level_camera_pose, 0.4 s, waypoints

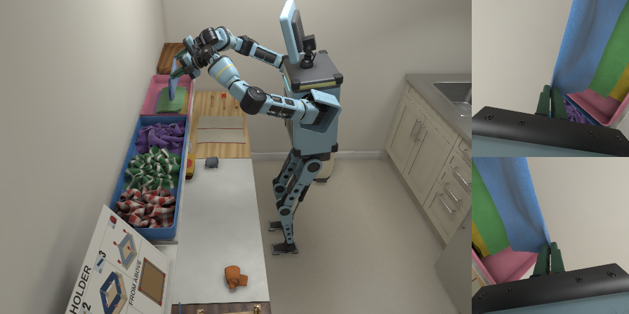R -299 727 1770, -86 51 -4, -51 -86 -1, 5. L -288 726 1540, -86 50 -3, 50 87 2, 5. Base. Camera 1348, 1 62 78, 100 -2 0
R425682693414551496449414499005 L428682635414550497550587502005 B500500500

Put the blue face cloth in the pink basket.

R401697692408539496461408501006 L404696634408538497538592502006
